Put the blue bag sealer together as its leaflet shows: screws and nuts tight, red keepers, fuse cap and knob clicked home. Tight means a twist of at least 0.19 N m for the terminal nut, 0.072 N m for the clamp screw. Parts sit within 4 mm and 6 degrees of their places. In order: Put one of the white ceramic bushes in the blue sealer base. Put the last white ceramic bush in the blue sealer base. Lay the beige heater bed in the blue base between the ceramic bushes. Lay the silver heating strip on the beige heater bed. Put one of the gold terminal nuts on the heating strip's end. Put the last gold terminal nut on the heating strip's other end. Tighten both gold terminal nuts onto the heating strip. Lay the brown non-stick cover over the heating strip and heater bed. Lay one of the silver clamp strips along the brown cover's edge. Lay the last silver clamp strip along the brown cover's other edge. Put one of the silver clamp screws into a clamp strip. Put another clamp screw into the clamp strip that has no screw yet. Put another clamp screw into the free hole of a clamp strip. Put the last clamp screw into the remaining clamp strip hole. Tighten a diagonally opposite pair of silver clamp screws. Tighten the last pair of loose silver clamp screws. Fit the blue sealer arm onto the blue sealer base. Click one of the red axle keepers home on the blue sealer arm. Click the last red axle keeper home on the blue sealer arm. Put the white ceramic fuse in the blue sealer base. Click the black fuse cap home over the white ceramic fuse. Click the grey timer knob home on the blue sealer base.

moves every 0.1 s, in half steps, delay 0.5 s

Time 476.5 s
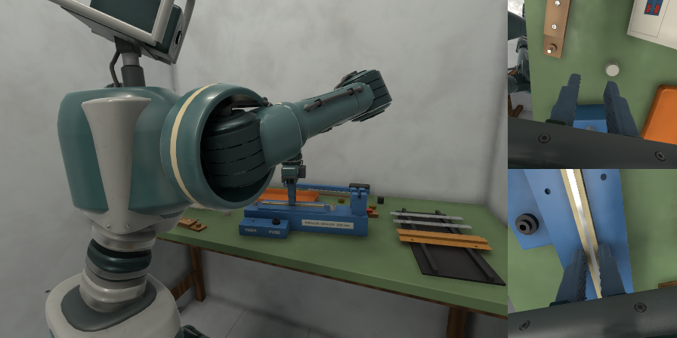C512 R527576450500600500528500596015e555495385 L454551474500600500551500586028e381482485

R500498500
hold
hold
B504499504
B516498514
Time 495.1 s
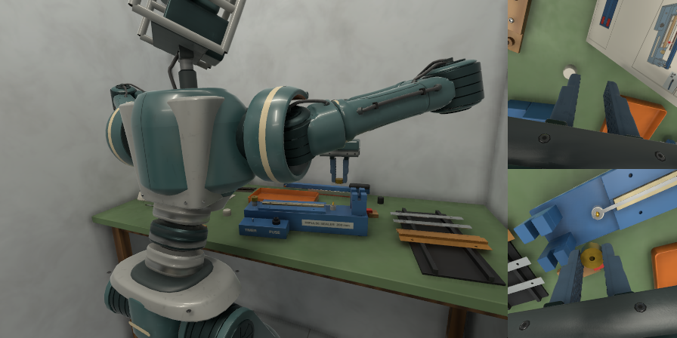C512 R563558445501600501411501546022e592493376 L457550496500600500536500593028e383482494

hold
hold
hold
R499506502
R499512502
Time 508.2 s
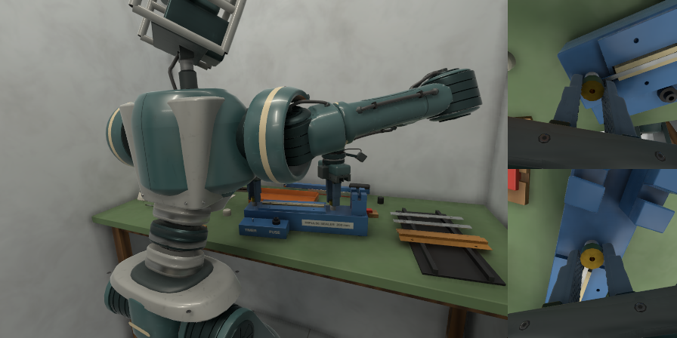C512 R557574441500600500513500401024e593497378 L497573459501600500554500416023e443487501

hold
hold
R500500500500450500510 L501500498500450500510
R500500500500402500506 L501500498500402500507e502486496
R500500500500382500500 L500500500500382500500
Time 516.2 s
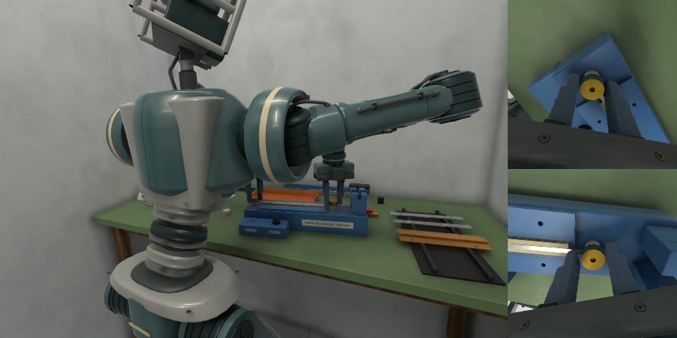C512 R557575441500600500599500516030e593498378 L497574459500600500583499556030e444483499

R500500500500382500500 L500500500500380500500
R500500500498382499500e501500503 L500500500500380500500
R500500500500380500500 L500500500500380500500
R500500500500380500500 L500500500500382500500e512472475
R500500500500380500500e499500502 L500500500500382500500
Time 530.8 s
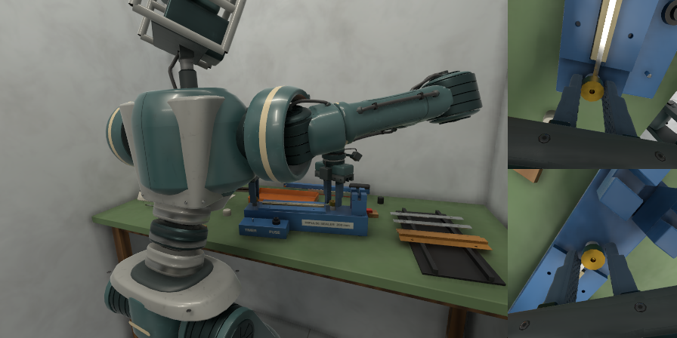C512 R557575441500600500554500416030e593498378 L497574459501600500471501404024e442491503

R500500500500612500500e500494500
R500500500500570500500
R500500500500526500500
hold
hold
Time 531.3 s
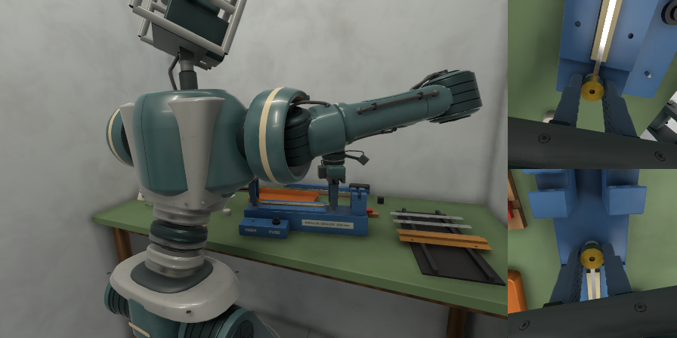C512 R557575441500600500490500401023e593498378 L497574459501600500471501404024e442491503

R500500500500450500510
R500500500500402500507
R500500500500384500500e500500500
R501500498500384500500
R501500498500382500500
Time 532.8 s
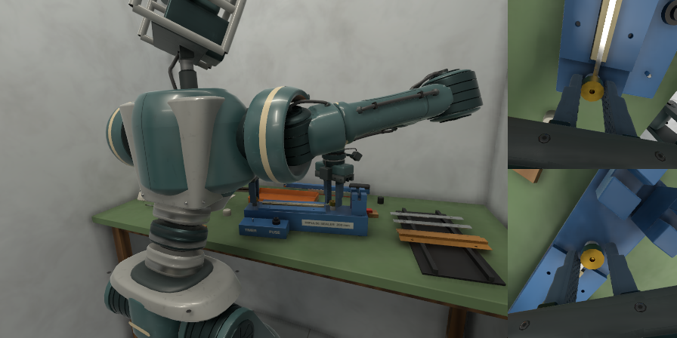C512 R557575441500600500554500416030e593497378 L497574459501600500470501404024e442491503

R500500500500618500500e499496502
R500500500500618500500
R500500500500610500500
R500500500500570500500
R501500498500526500500
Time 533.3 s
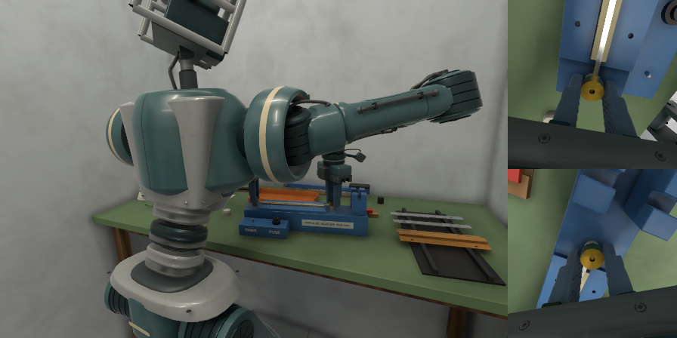C512 R557575441500600500522500403025e593498378 L497574459501600500470501404024e442491503

R501500498500506500500
hold
hold
R500500500500450500510e499494502
R500500500500402500507
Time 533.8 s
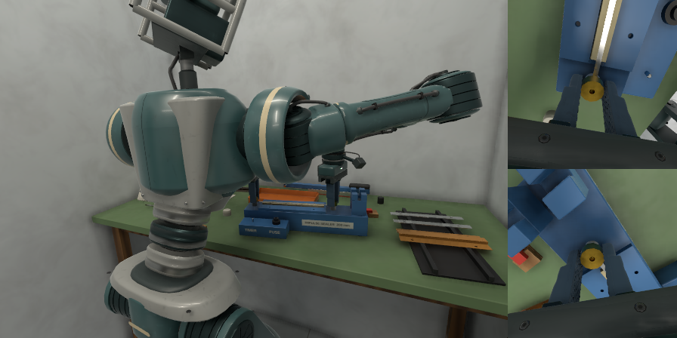C512 R557575441500600500434500425024e593498378 L497574459501600500470501404024e442491503

R500500500500384500500
R500500500500382500500e500500500
R500498500500382500500
R500498500500392500500
R500500500500432500500
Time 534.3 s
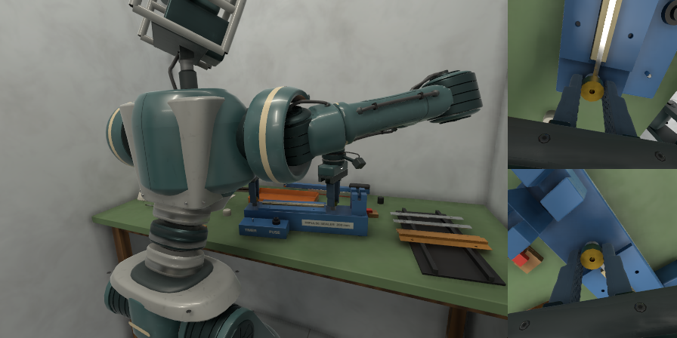C512 R557575441500600500435500424024e593498378 L497574459501600500470501404024e442491503

R500500500500474500500
hold
hold
R500500500500550500482e498496504
R500500500501598498500
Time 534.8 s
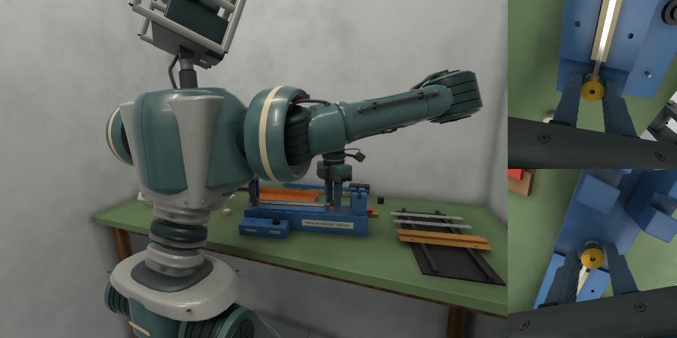C512 R557575441500600500544500410030e593498378 L497574459501600500470501404024e442491503

R500500500501616498500
R500500500500616500500e500496500
R500500500500618500500
R500500500500610500500
R500500500500570500500
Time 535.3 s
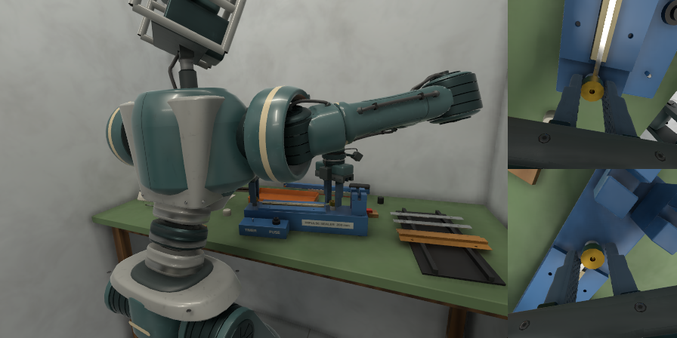C512 R557575441500600500551500414030e593498378 L497574459501600500470501404024e442491503

R501500498500526500500
hold
hold
R500500500500452500510e500496500
R500500500500404500507
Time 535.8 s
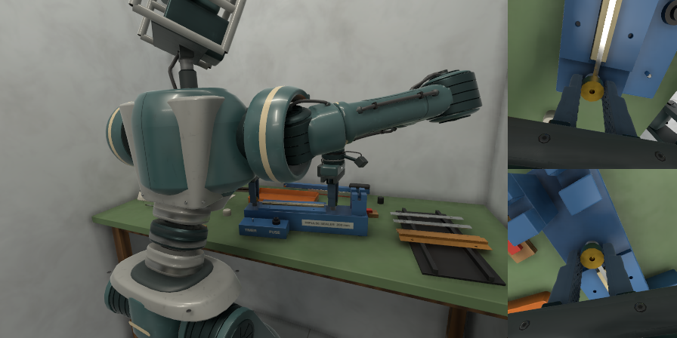C512 R557575441500600500442500419025e593498379 L497574459501600500470501404024e442491503

R500500500500384500500e499500502
R500500500500382500500
R500500500500382500500e499500502
R500500500500392500500
R500500500500432500500
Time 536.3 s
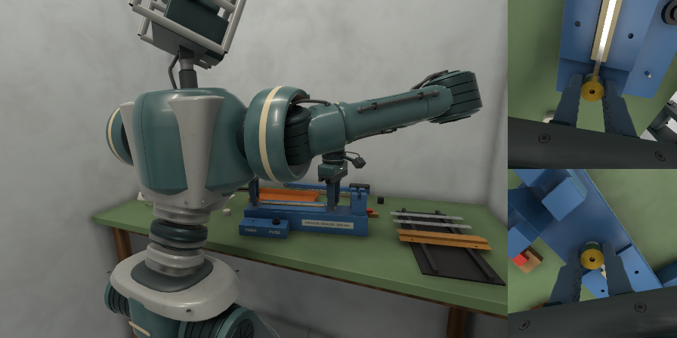C512 R557575441500600500443500418029e593498378 L497574459501600500470501404024e442491503

R501500498500474500500
hold
hold
R499500502500550500482e499494502
R499500502500598500500
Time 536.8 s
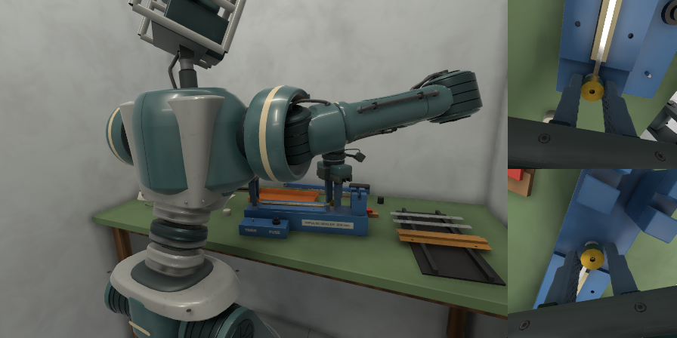C512 R557575441500600500544500410030e593498378 L497574459501600500470501404024e442491503

R500498500500616500500
R498498499500618500500e500496500
R498500499500618500500
R500500500500610500500
R500500500500570500500
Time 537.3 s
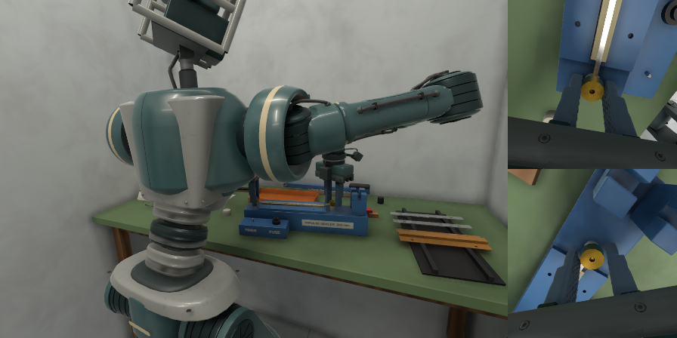C512 R557575441500600500542500409027e593498378 L497574459501600500470501404024e442491503

R500500500500526500500
hold
hold
R501500498500452500510e498492499
R501500498500402500507
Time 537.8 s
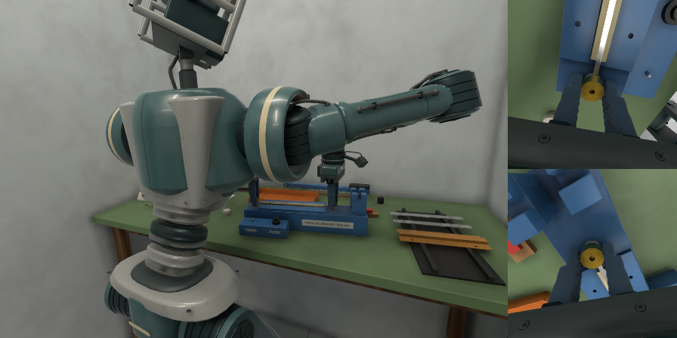C512 R557575441500600500441500419025e593498378 L497574459501600500470501404024e442491503

R500500500500382500500
R500500500500382500500
R500500500500384500500e500498500
R500500500500392500500
R500500500500432500500
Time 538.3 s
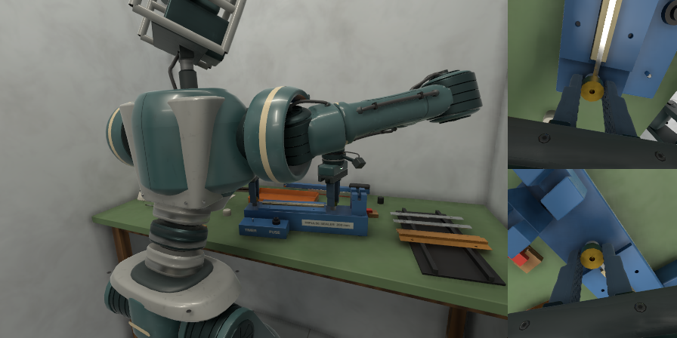C512 R557575441500600500442500418024e593497378 L497574459501600500470501404024e442491503

R500500500500474500500
hold
hold
R500500500500550500482
R500500500500598500500e500494500
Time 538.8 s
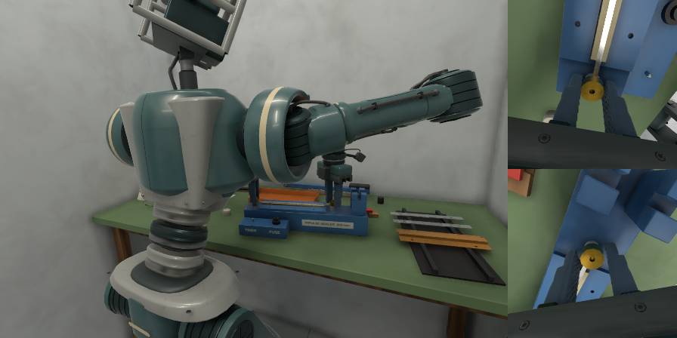C512 R557575441500600500544500410030e593498378 L497574459501600500470501404024e442491503

R500500500500616500500
R498500499500618500500
R500500500500618500500
R500500500500610500500e499496502
R500500500500570500500
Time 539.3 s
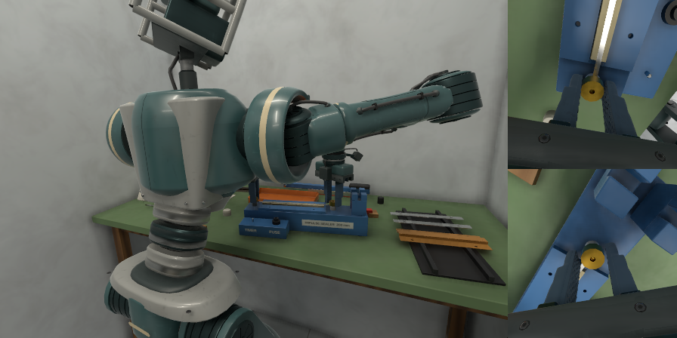C512 R557575441500600500542500409026e593498378 L497574459501600500470501404024e442491503

R500500500500526500500
hold
hold
R500500500500452500510
R500500500500404500507
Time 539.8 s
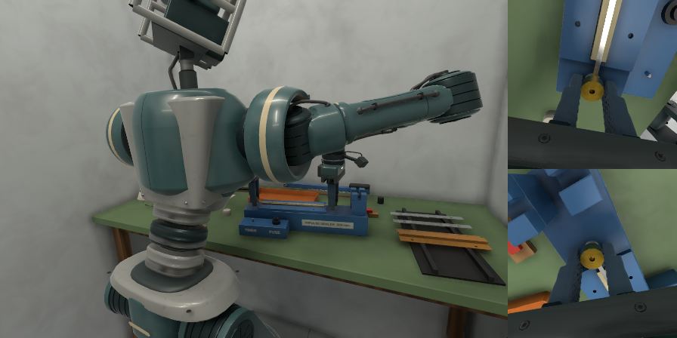C512 R557575441500600500441500419025e593498378 L497574459501600500470501404024e442491503

R500500500500384500500e500498500
R501500498500382500500
R500498500500382500500
R500500500500390500500
R500500500500432500500e499496502
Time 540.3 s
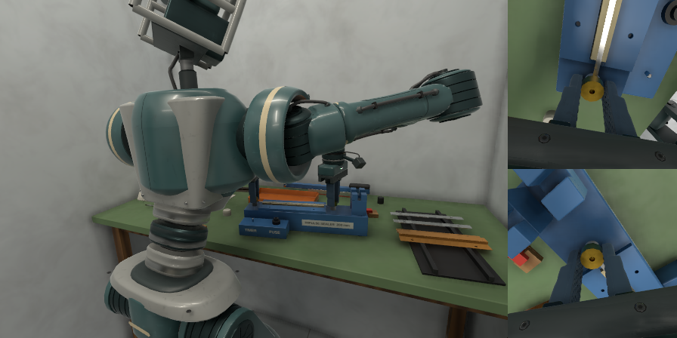C512 R557575441500600500443500418025e593498378 L497574459501600500470501404024e442491503

R500500500500476500500
hold
R500500500500500500500
hold
R498500499500508500482
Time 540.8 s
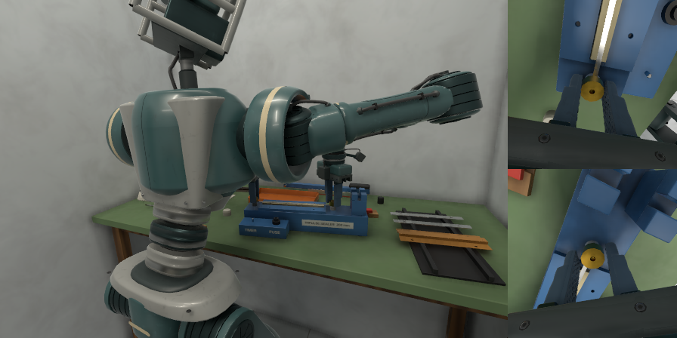C512 R557575441500600500544500410030e593498378 L497574459501600500470501404024e442491503

R499500497500548500500
R500500500500592500500
R500500500500614500500
R500500500501618498500e499494502
R500500500500618500500
R500500500500610500500
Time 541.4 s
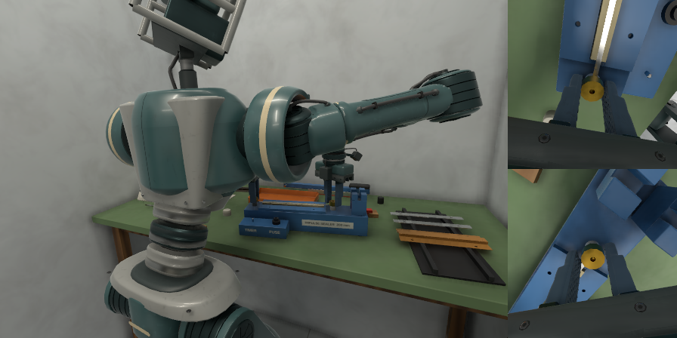C512 R557575441500600500552500414025e593497378 L497574459501600500470501404024e442491503

R501500498500572500500
hold
R500500500500504500500
hold
R500500500500492500510
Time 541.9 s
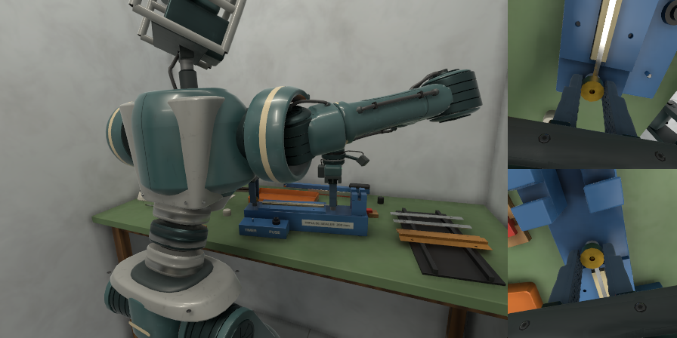C512 R557575441500600500459500409025e593497378 L497574459501600500470501404024e442491503

R500500500500452500507e499496502
R500500500500408500500
R498500499500386500500
R501500498500384500500e499498497
R500500500500384500500
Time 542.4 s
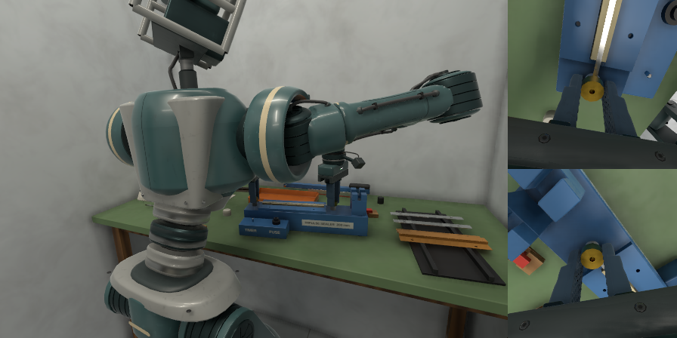C512 R557575441500600500432500426023e593498378 L497574459501600500470501404024e442491503

R500500500500390500500
R500500500500430500500
hold
R500500500500496500500
hold
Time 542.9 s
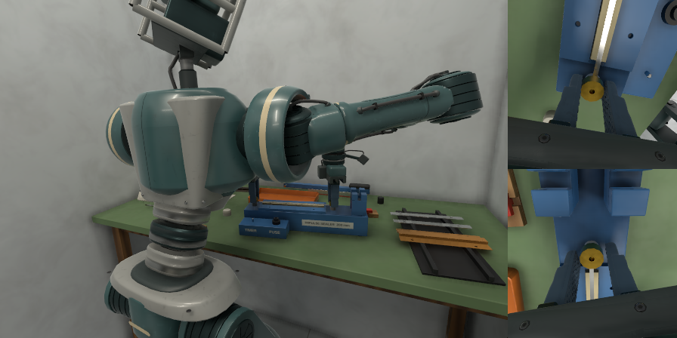C512 R557575441500600500504500400030e593498378 L497574459501600500470501404024e442491503

hold
R500498500500550500482e499494502
R500498500500598500500
R500500500500616500500
R500500500500616500500e499498502
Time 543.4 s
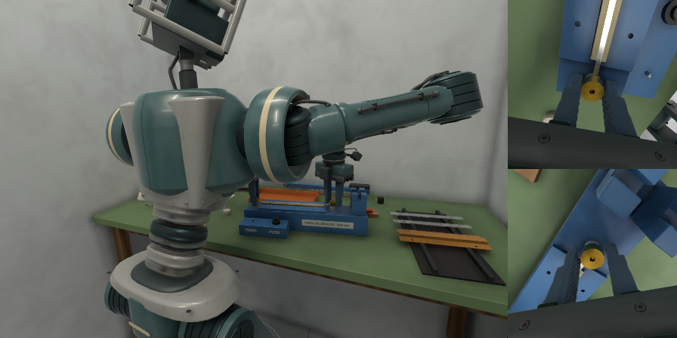C512 R557575441500600500554500416030e593498378 L497574459501600500470501404024e442491503

R500500500500618500500
R500500500500610500500
R500500500500570500500
hold
R500500500500504500500
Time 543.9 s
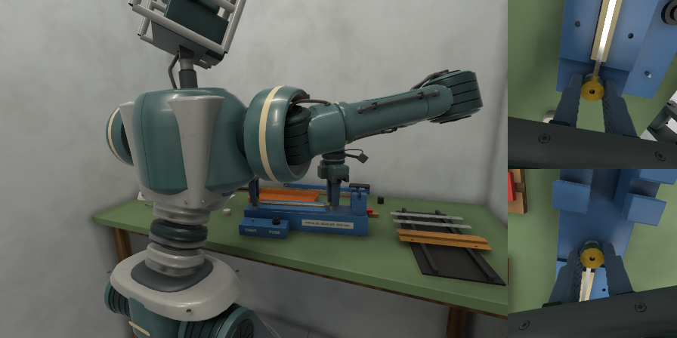C512 R557574441500600500500500400024e593498378 L497574459501600500470501404024e442491503

hold
R500500500500492500510
R500500500500452500507e499496502
R500500500500408500500
R500500500500388500500e499500502
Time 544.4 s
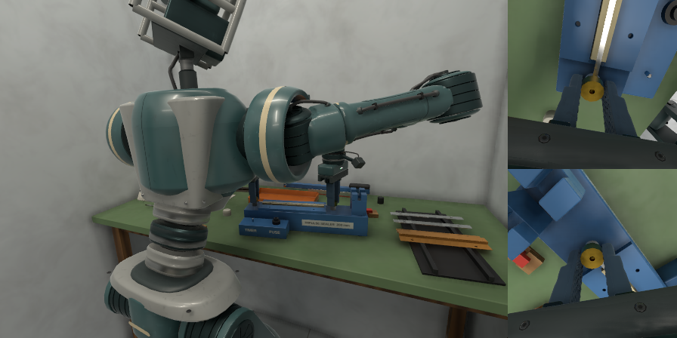C512 R557574441500600500433500426023e593498378 L497574459501600500470501404024e442491503

R501500498500384500500
R500500500500382500500e499500502
R498500499500390500500
R500500500500432500500
R501500498500476500500
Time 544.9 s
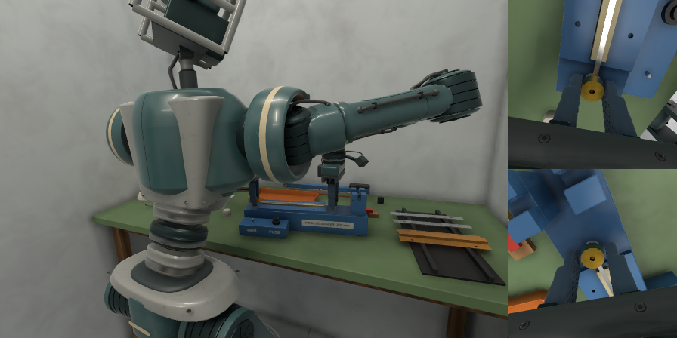C512 R557574441500600500462500408030e593498378 L497574459501600500470501404024e442491503

hold
hold
R500500500500548500482e499494502
R500500500500598500500
R500500500500616500500
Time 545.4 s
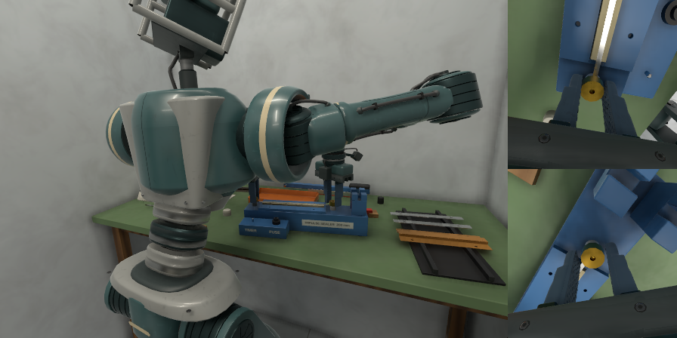C512 R557575441500600500552500415030e593498378 L497574459501600500470501404024e442491503

R500500500500618500500e499498502
R500500500500618500500
R500500500500610500500
R500500500500570500500
R500500500500526500500
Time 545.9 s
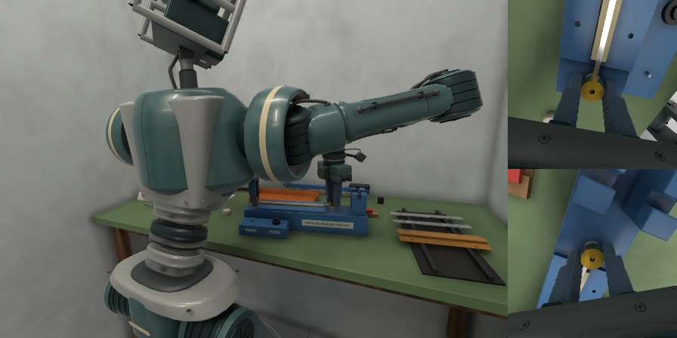C512 R557575441500600500522500402025e593498378 L497574459501600500470501404024e442491503

hold
hold
R500500500500452500510e499496502
R500500500500402500507
R500500500500382500500
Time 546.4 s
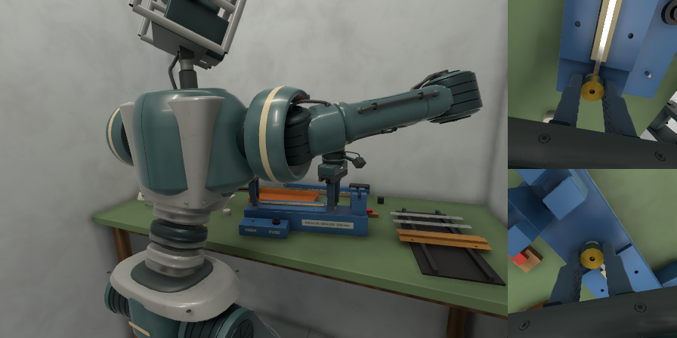C512 R557575441500600500434500425024e593498378 L497574459501600500470501404024e442491503

R501500498500384500500e499498497
R500500500500384500500
R498500499500390500500
R500500500500430500500
hold
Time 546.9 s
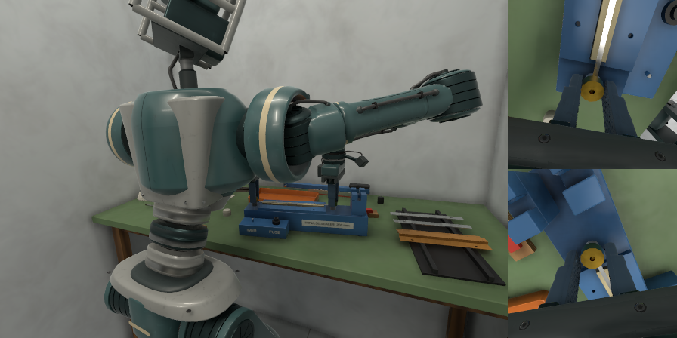C512 R557574441500600500452500412029e593498378 L497574459501600500470501404024e442491503

R500500500500496500500
hold
hold
R500500500500550500482e500492500
R500500500500598500500
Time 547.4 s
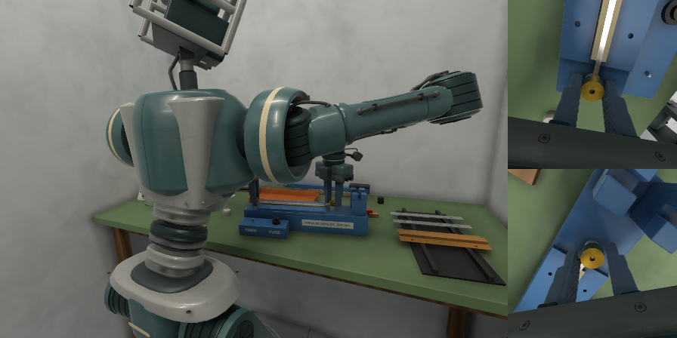C512 R557575441500600500552500415030e593498378 L497574459501600500470501404024e442491503

R500500500500616500500
R500500500500616500500
R500500500500618500500e499496502
R500500500500610500500
R500500500500570500500
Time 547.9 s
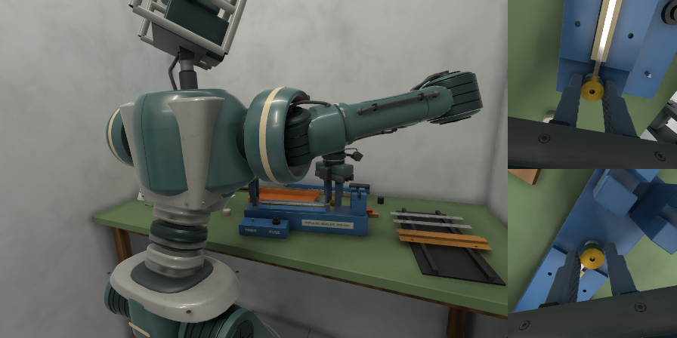C512 R557575441500600500542500409025e593498378 L497574459501600500470501404024e442491503

R500500500500526500500
hold
hold
R500500500500452500510
R500500500500404500507e500498500
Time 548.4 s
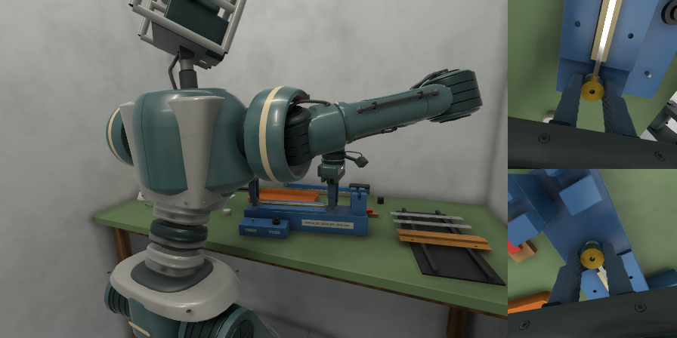C512 R557575441500600500442500419025e593497378 L497574459501600500470501404024e442491503

R501500498500384500500
R500500500500382500500
R500500500500382500500e500498500
R500500500500390500500
R500498500500432500500
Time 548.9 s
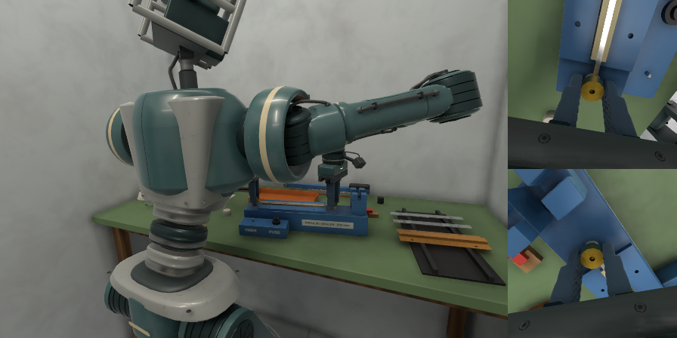C512 R557575441500600500443500418024e593498378 L497574459501600500470501404024e442491503

R500500500500476500500
hold
hold
R501500498500548500482
R501500498500596500500e498494499
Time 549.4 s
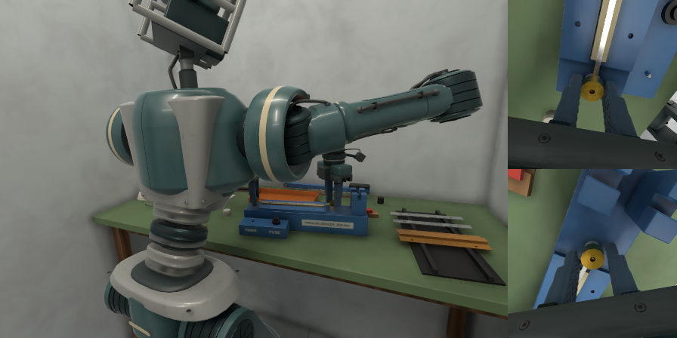C512 R557575441500600500544500410030e593498378 L497574459501600500470501404024e442491503

R500500500500616500500
R498500499500618500500
R500500500501618498500
R500500500500610500500
R500500500500570500500e500494500
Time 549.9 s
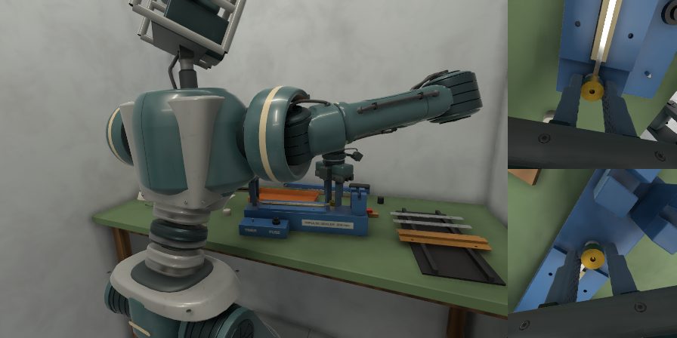C512 R557575441500600500542500409025e593498378 L497574459501600500470501404024e442491503

R501500498500528500500
hold
hold
R500500500500498500512 L501500498500500500510
L501500498500500500509
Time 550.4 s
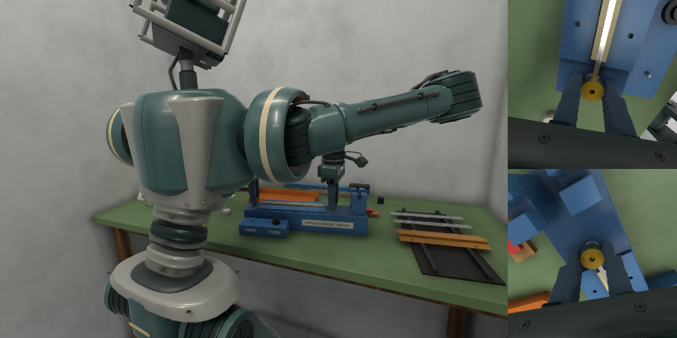C512 R557575441500600500442500419025e593498378 L497574459501600500470501404024e442491503

L500500500
hold
R500498500 L499498502
R500486500 L500488500
R500470500500498500500 L499472502500498500500
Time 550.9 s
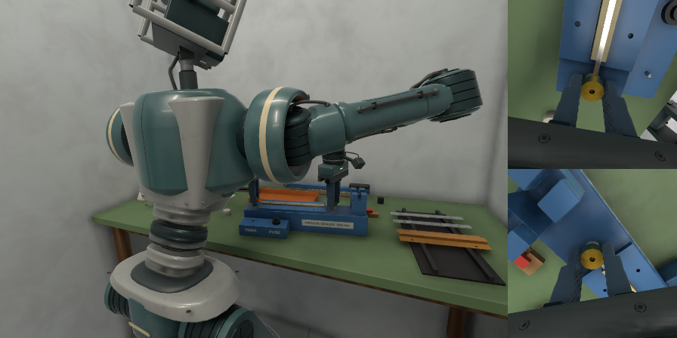C512 R557575441500600500432500427023e593497378 L497574459501600500470501404024e442491503

R506446497500490500500 L489460517500486500500
R516428491500474500500 L474450536500470500500e445468504
R538424480500442500500 L457442556499450502500e416464506
R558434470498414499500 L449438572499438502500e397470505
R567462466498398499500 L449444572500438500500e398478499
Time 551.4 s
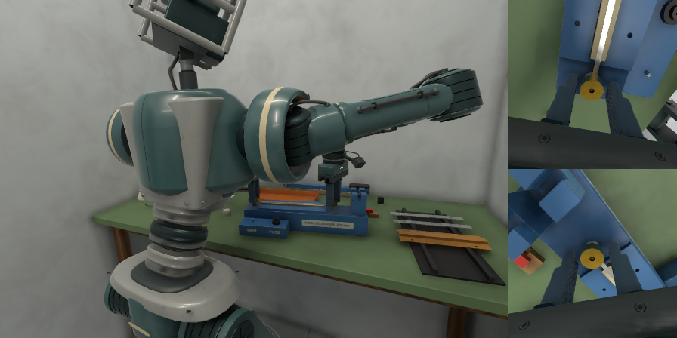C512 R557574441500600500433500426035e593497378 L497573459501600500470501404033e442491503

R569488465499394502500 L451450564500442500500e413484493
R572500464500392500500 L459466553499452502500e433492493
R572502464498392499500 L471484541499464502500
R571512466498390499500 L482496524501478503500
R571524466500392500500
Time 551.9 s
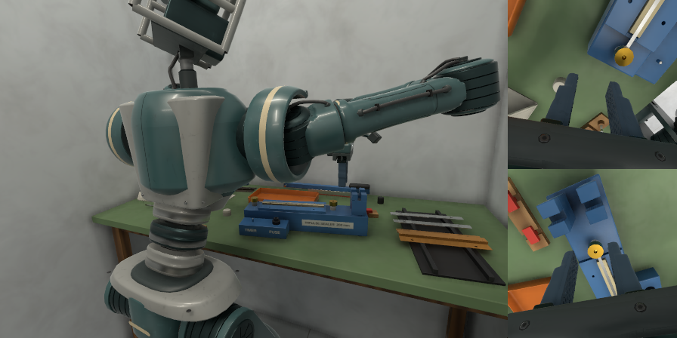C512 R565556437500600500467501406035e592494367 L488559470501600500504500400033e424483504

R572536464500392500500
R572544464501392498500
R571550466501392498500
R571552466500390500500
R571552466500390500500
